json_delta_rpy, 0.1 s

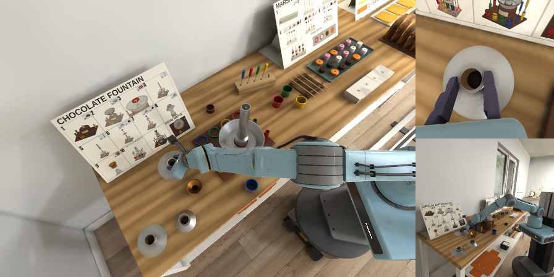R 822 -159 812, 66 -35 -67, -46 -89 1, 39. Camera 659 190 1555, 4 -50 -87, -100 4 -7

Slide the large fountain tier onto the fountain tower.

{"arm": {"position": {"x": 0.0, "y": 0.0, "z": 3.5}, "grip": 0.02}}
